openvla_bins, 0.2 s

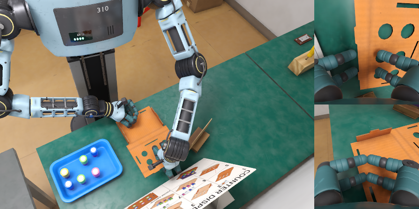R -87 44 1099, 78 16 61, 22 83 -50, 0, tips 19 -6 108, 19 7 108, -19 6 106, -19 -7 106. L 28 233 1010, -17 41 90, -51 -82 27, 32, tips 19 24 109, 19 -24 109, -19 -24 109, -19 24 109. Base. Camera 974, 9 -53 -84

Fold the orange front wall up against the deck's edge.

128 128 128 128 128 128 0 128 128 128 128 128 128 128 128 128 128 128 128 126 127 131 128 128 128 73 128 128 128 128 128 128 128 128 128 128 128 128 128 128 128
